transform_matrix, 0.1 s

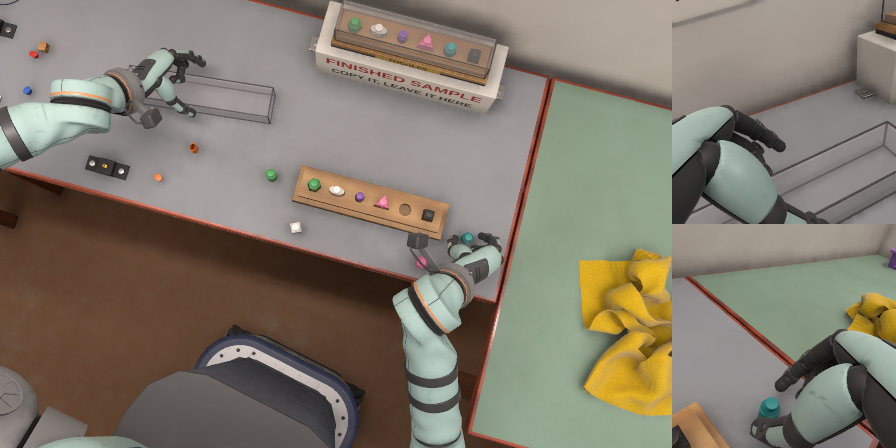R 539 -173 32, 43 28 -86, 54 -84 0, 17, tips 13 18 105, 13 60 105, 6 36 62. L 560 304 57, 15 -50 -85, -96 -30 0, 46, tips 13 1 105, 13 -79 106, 5 -37 62. Base. Camera 332 -52 1070, 13 7 -99, 45 -90 0
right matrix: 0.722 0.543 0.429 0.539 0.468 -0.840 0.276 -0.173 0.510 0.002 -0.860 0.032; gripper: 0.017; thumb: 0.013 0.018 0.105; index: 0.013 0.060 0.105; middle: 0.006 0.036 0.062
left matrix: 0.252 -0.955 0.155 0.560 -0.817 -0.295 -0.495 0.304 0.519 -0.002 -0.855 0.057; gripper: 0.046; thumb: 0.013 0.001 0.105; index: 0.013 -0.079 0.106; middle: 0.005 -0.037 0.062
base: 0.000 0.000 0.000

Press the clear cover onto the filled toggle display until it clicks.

right matrix: 0.722 0.543 0.429 0.539 0.467 -0.840 0.278 -0.173 0.511 0.000 -0.859 0.023; gripper: 0.007; thumb: 0.013 0.023 0.105; index: 0.013 0.055 0.105; middle: 0.006 0.037 0.062
left matrix: 0.252 -0.955 0.155 0.560 -0.817 -0.296 -0.495 0.304 0.519 -0.002 -0.855 0.057; middle: 0.005 -0.037 0.061
